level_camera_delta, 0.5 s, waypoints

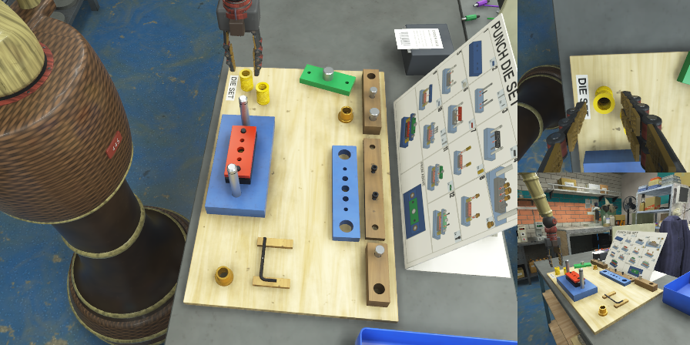R -80 817 858, 1 100 0, 100 -1 -10, 50. Base. Camera 1774, -5 84 54, 100 5 0

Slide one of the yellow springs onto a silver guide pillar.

R500523500500500500472 B500500500
